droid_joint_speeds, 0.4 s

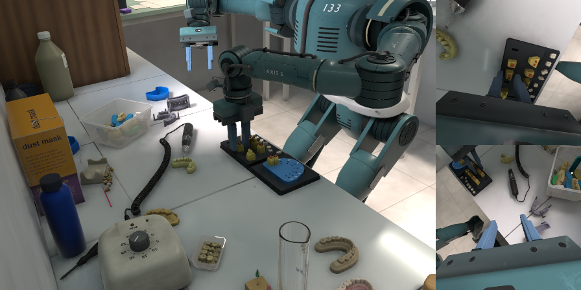R joints 79 76 -68 131 -81 61 -5, 396 -181 142, 32 54 -77, 86 -51 0, 50. L joints 88 34 -89 101 88 -90 -23, 453 119 38, 0 0 -100, -100 0 0, 24. Torso joints 261. Base. Camera 895 838 515, -41 -77 -49, -87 50 -6

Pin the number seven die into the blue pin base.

[0.00, 0.00, 0.00, 0.00, 0.00, 0.00, 0.00, 0.55, -0.02, 0.00, -0.01, 0.00, -0.02, 0.02, 0.00, 1.00, 0.000, 0.000, 0.000, 0.000]
